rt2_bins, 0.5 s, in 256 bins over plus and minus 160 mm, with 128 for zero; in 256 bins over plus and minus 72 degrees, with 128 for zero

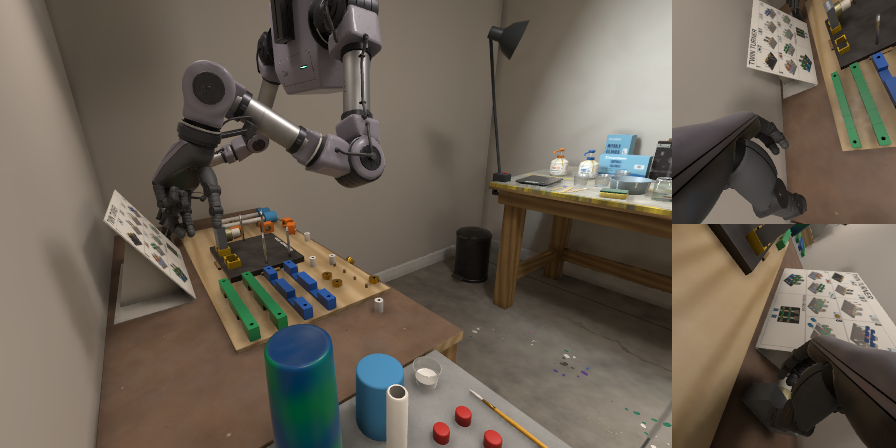R 467 -453 67, 47 -17 -87, 34 94 0, 39, tips 15 20 124, 23 74 125, 5 74 125, -11 40 66, -27 37 60. L 449 342 298, 4 38 -93, -52 80 30, 65, tips 15 -7 125, 24 -86 125, 5 -87 125, -11 -40 66, -27 -37 60. Base. Camera 519 912 466, -48 -81 -32, -85 53 -5

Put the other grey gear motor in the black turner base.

0 136 125 102 127 127 129 204 128 136 128 128 122 128 128 120 128 128 128 128 128 128 128 128 128 128 128 128 128 83 128 128 128 128 128 128 128 128 128 128 128 128 128 128 128 128 128 128
